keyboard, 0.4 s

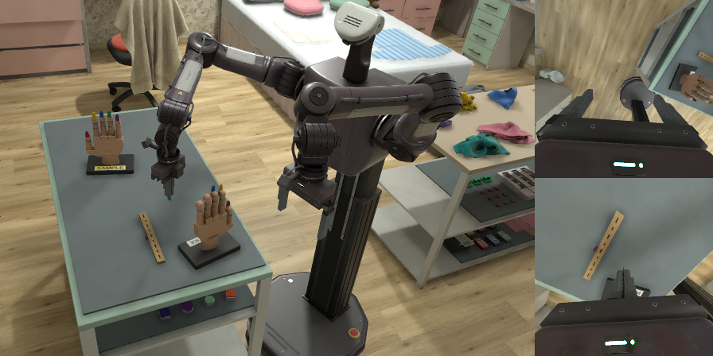R -212 977 1227, 0 100 0, 47 0 88, 1. L 149 712 836, 0 100 0, -70 0 72, 110. Base. Camera 1978, 6 59 81, 99 -10 0

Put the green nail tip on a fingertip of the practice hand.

R> d63 r76 s44 q34 x1
